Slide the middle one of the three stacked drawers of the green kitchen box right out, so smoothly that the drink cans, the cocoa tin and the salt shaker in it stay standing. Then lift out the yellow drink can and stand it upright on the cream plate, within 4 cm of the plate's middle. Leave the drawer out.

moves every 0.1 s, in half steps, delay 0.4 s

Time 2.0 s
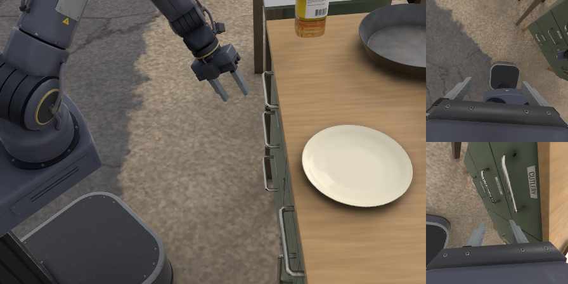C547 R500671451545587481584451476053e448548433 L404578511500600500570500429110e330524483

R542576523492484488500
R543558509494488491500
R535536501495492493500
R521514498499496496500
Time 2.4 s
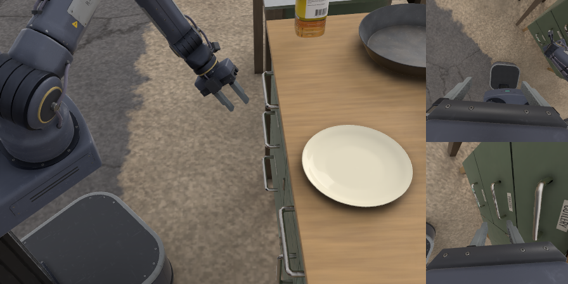C547 R503690462556580481580441490042e443569454 L404578511500600500570500429110e331524483

R507502495500498498497
R500498498500500498497
R498498500500500500497
R500498500
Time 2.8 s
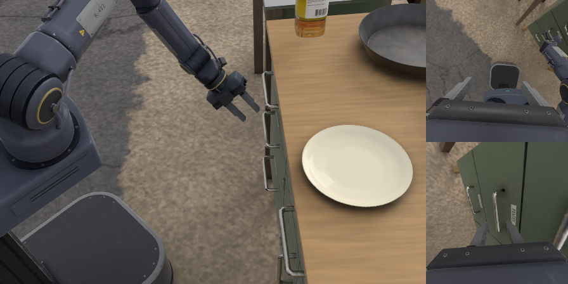C547 R511701464562576481577436499042e443585460 L404578511500600500570500429110e330524483

hold
hold
hold
hold
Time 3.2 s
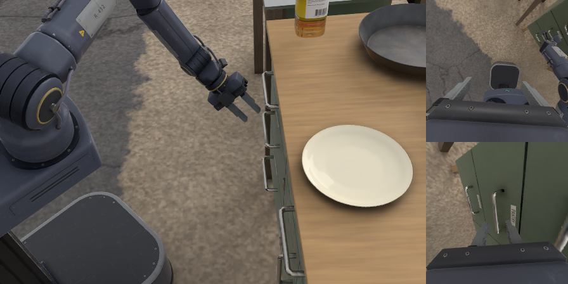C547 R511701464563576482577436499039e443586461 L404578511500600500570500429110e330524483

hold
R498498498 L497498495
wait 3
R505508495500500500497
R514520493
R525538487
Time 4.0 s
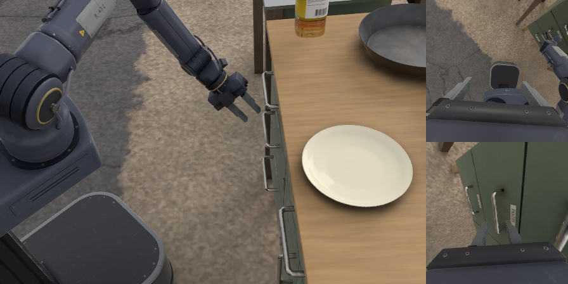C547 R511701464563576482577436499039e443586460 L404578511500600500570500429110e330524483

R534550484
R536552485500498498493
R533544486
R524530491
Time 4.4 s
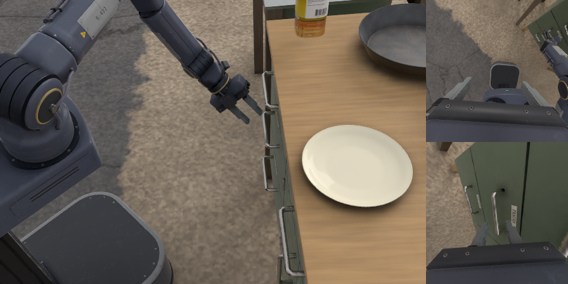C547 R513704463563576481577436499039e444588460 L404578511500600500570500429110e330524483

R516518493502500500500
R507508497
hold
hold
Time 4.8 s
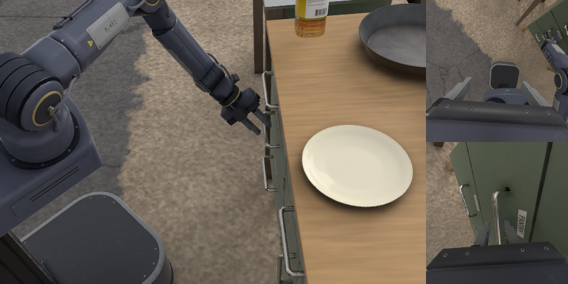C547 R520714461564575482576435500031e449599459 L404578511500600500570500429110e330524483

R498498498500500500469
hold
hold
hold
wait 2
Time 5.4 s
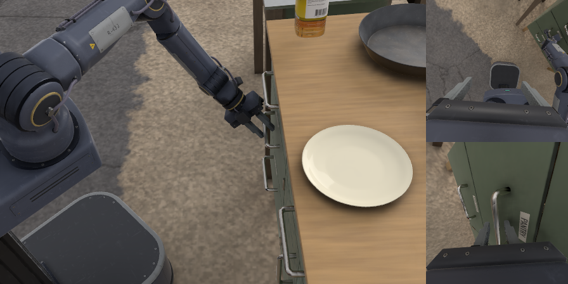C547 R522716460563575482577436499031e451602458 L404578511500600500570500429110e330524483

hold
R496500499
R492500498
R482500500
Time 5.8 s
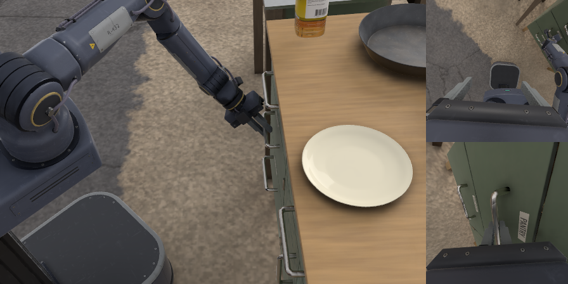C547 R522715460563575482576436500012e451602458 L404578511500600500570500429110e330524483

R465500499
R443500499
R418500500
R400500500 L494498499
R402500500
R402500500
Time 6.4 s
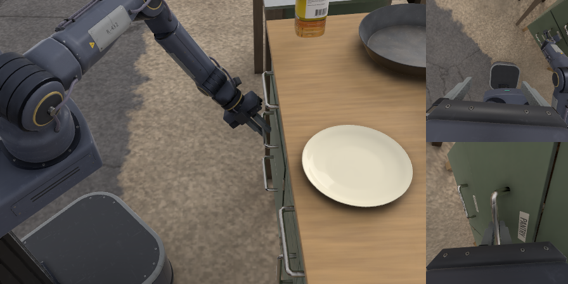C547 R521715460564575483576435500012e449602459 L404578511500600500570500429110e330524483

R400500500
R400500500e434488515 L498498498
R400500500e434488511
R400500500
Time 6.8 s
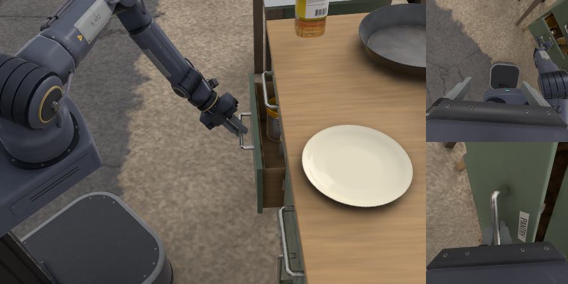C547 R502715460564575483576435500012e434600466 L403578511500600500570500429110e330524483

R400500500
R400500500
R400500502
R402500500
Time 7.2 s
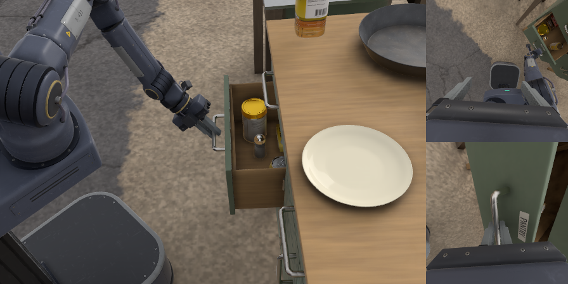C547 R482715460564575482576435500012e418598470 L404578511500600500570500429110e330524483

R404500501
R404500501
R406500501
R414500501
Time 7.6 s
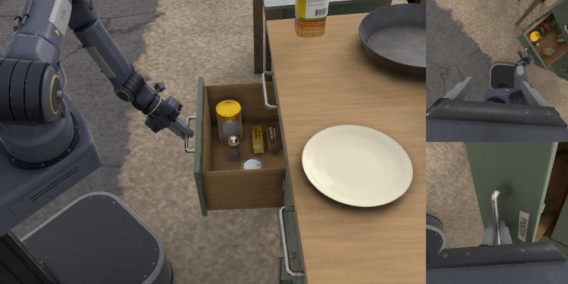C547 R461715460564575482576435500012e403597471 L403578511500600500570500429110e330524483

R426500501
R447500501
R461500500
R477500501
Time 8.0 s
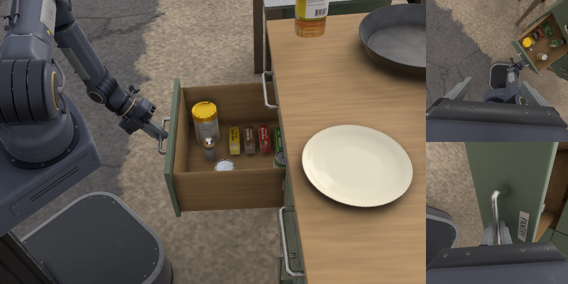C547 R442715461564575482576435500012e392595469 L403578511500600500570500429110e330524483

R489500502
hold
hold
R489500502502500502519 L498498498
